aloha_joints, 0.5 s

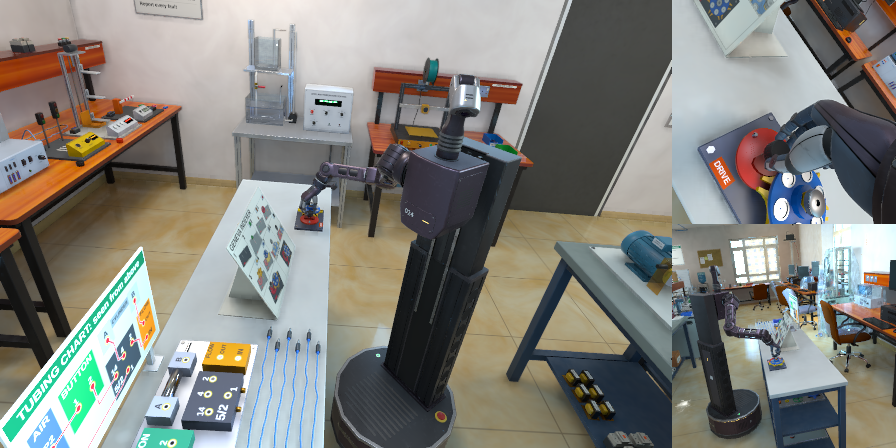R joints -51 33 68 78 84 -65 -52, 69 -594 65, -8 6 -99, 96 -26 -10, 20, tips 14 23 107, 18 56 105, 2 55 104, -8 34 56, -18 33 50. Torso joints 741. Base. Camera 934 577 868, -57 -65 -51, -78 61 9
[-0.895, 0.571, 1.183, 1.366, 1.470, -1.138, -0.912, 0.25, 0.014, 0.023, 0.107, 0.018, 0.056, 0.105, 0.002, 0.055, 0.104, -0.008, 0.034, 0.056, -0.018, 0.033, 0.050, 0.741, 0.000, 0.000, 0.000]

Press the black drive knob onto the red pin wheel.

[-0.876, 0.573, 1.166, 1.339, 1.465, -1.128, -0.931, 0.06, 0.015, 0.059, 0.093, 0.017, 0.040, 0.099, 0.004, 0.039, 0.096, -0.008, 0.034, 0.056, -0.018, 0.033, 0.050, 0.741, 0.000, 0.000, 0.000]
